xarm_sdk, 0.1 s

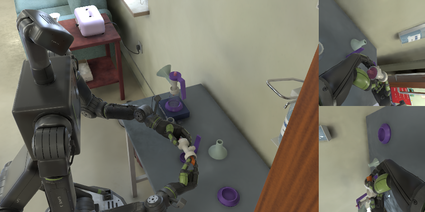R 493 -180 125, 40 83 40, 74 -3 -67, 3, tips 16 34 124, 16 60 125, 7 45 62, -10 43 56, -22 42 51. L 480 -80 122, 15 -99 7, -91 -11 40, 38, tips 16 -21 124, 24 -74 125, 7 -73 125, -10 -42 56, -22 -42 51. Base. Camera 242 -893 1095, 13 73 -68, 98 -17 0
right.set_servo_cartesian([493.3, -179.9, 124.7, -59.4, -38.4, -45.8])
right.set_gripper_position(29)
right.move_thumb(15.8, 34.1, 123.7)
right.move_index(15.6, 59.7, 125.0)
right.move_middle(6.8, 45.1, 62.5)
right.move_ring(-9.9, 43.3, 55.8)
right.move_little(-22.0, 42.2, 51.1)
left.set_servo_cartesian([479.8, -80.0, 122.1, 80.0, -66.1, 17.7])
left.set_gripper_position(332)
left.move_thumb(16.2, -21.1, 124.3)
left.move_index(24.2, -73.9, 125.3)
left.move_middle(6.5, -73.3, 125.4)
left.move_ring(-10.5, -42.5, 56.0)
left.move_little(-21.9, -41.7, 50.9)
base.move(0.0, 0.0, 0.0)

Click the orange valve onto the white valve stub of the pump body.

right.set_servo_cartesian([491.9, -169.9, 123.1, -59.3, -38.4, -45.3])
right.set_gripper_position(0)
right.move_thumb(18.7, 69.5, 105.8)
right.move_index(23.1, 24.7, 105.3)
right.move_middle(6.7, 44.6, 63.0)
right.move_ring(-10.4, 42.8, 55.7)
right.move_little(-21.5, 41.7, 51.0)
left.set_servo_cartesian([479.1, -83.0, 123.3, 79.6, -66.1, 17.8])
left.set_gripper_position(198)
left.move_thumb(19.2, -51.2, 115.3)
left.move_index(21.7, -56.8, 121.3)
left.move_middle(6.3, -58.9, 121.2)
left.move_ring(-10.7, -42.8, 55.6)
left.move_little(-21.5, -41.7, 50.9)
base.move(-0.1, -0.1, 0.0)
